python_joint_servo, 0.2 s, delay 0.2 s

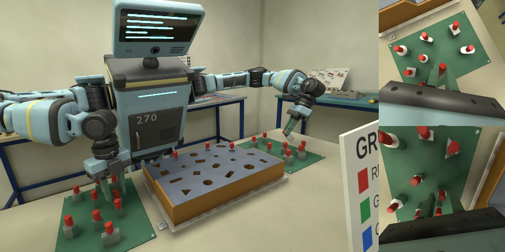R joints 125 56 -107 124 -91 79 -134, 417 -248 47, 0 0 -100, -35 94 0, 34. L joints 131 75 -114 83 -58 91 -124, 439 472 81, -19 -44 -88, -80 59 -12, 15. Torso joints 416. Base. Camera 945 -258 378, -85 43 -29, 47 88 -7
right.servo_j([2.189, 0.985, -1.869, 2.156, -1.581, 1.385, -2.341])
right.gripper.move(0.034)
left.servo_j([2.292, 1.312, -1.981, 1.443, -1.013, 1.586, -2.158])
left.gripper.move(0.015)
torso.move(0.416)
base.move(0.000, 0.000, 0.000)

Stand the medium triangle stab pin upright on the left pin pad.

left.servo_j([2.184, 1.216, -1.992, 1.171, -0.741, 1.741, -2.222])
left.gripper.move(0.011)
